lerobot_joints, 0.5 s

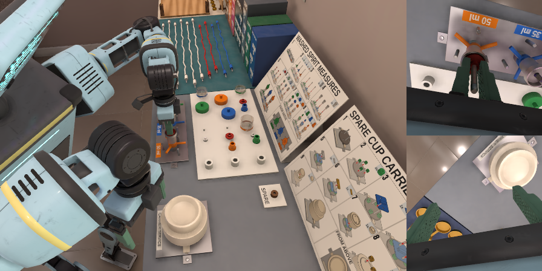R joints 141 14 -91 85 -69 96 -108, 497 -22 237, 0 0 -100, 0 100 0, 110. L joints -34 98 70 139 97 -91 86, 334 337 103, -1 0 -100, -49 87 0, 14. Torso joints 376. Base. Camera 737 -219 755, -31 63 -71, 91 41 -4
{"right_j1.pos": 141.1, "right_j2.pos": 13.9, "right_j3.pos": -90.6, "right_j4.pos": 85.0, "right_j5.pos": -69.3, "right_j6.pos": 96.3, "right_j7.pos": -107.8, "right_grip.pos": 100, "left_j1.pos": -34.3, "left_j2.pos": 98.2, "left_j3.pos": 69.6, "left_j4.pos": 139.2, "left_j5.pos": 96.9, "left_j6.pos": -91.3, "left_j7.pos": 86.3, "left_grip.pos": 12, "t1.pos": 375.7, "forward.pos": 0.0, "left.pos": 0.0, "turn_left.pos": 0.0}

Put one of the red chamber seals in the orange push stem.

{"right_j1.pos": 141.1, "right_j2.pos": 13.9, "right_j3.pos": -90.6, "right_j4.pos": 85.0, "right_j5.pos": -69.3, "right_j6.pos": 96.3, "right_j7.pos": -107.8, "right_grip.pos": 100, "left_j1.pos": -34.5, "left_j2.pos": 98.1, "left_j3.pos": 69.3, "left_j4.pos": 139.3, "left_j5.pos": 96.5, "left_j6.pos": -91.0, "left_j7.pos": 86.3, "left_grip.pos": 26, "t1.pos": 375.7, "forward.pos": 0.0, "left.pos": 0.0, "turn_left.pos": 0.0}
